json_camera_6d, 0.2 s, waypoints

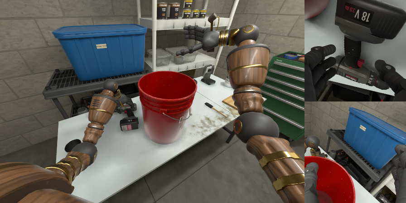R 147 -276 553, -87 -14 47, 35 -85 39, 126, tips 0 -75 145, 23 74 147, 0 74 147, -23 74 147. L -183 54 822, 18 59 78, -89 43 -12, 67, tips 0 44 145, 23 -41 147, 0 -41 147, -23 -41 147. Head 15 38. Camera 1411, 0 -79 -62
{"right": {"position": [0.147, -0.276, 0.553], "rotation": [-0.346, -0.507, -0.790, 0.348, -0.851, 0.394], "gripper": 0.126, "thumb": [0.000, -0.075, 0.145], "index": [0.023, 0.074, 0.147], "middle": [0.000, 0.074, 0.147], "ring": [-0.023, 0.074, 0.147]}, "left": {"position": [-0.183, 0.054, 0.822], "rotation": [0.414, 0.678, -0.608, -0.892, 0.434, -0.124], "gripper": 0.067, "thumb": [0.000, 0.044, 0.145], "index": [0.023, -0.041, 0.147], "middle": [0.000, -0.041, 0.147], "ring": [-0.023, -0.041, 0.147]}, "head": [0.263, 0.662]}

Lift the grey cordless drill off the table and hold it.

{"right": {"position": [0.147, -0.276, 0.552], "rotation": [-0.346, -0.506, -0.790, 0.347, -0.851, 0.394], "gripper": 0.126, "thumb": [0.000, -0.075, 0.145], "index": [0.023, 0.074, 0.147], "middle": [0.000, 0.074, 0.147], "ring": [-0.023, 0.074, 0.147]}, "left": {"position": [-0.176, 0.055, 0.825], "rotation": [0.436, 0.645, -0.627, -0.883, 0.441, -0.160], "gripper": 0.067, "thumb": [0.000, 0.043, 0.145], "index": [0.023, -0.041, 0.147], "middle": [0.000, -0.041, 0.147], "ring": [-0.023, -0.041, 0.147]}, "head": [0.264, 0.662]}
